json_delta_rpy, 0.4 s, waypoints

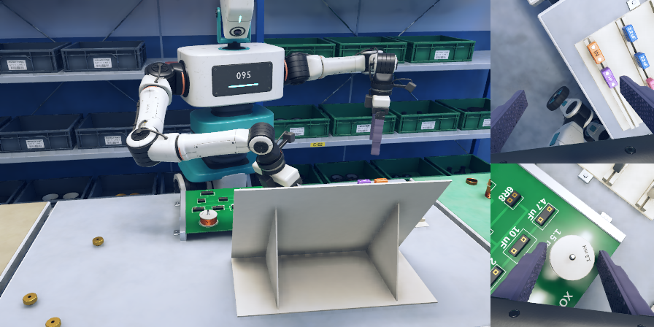R 465 10 865, -11 42 -90, 97 26 0, 70. L 330 390 957, 0 0 -100, 80 -60 -1, 128. Base. Camera 1311 -487 1423, -85 36 -40, 39 92 0

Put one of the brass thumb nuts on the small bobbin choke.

{"right": {"position": {"x": 0.0, "y": -0.1, "z": 11.0}, "rotation": {"roll": 0.3, "pitch": -0.1, "yaw": -0.2}, "grip": 0.36}, "left": {"position": {"x": -0.1, "y": 0.0, "z": -0.2}}, "base": {"forward": 0.0, "left": 0.1, "turn_left": 0.0}}
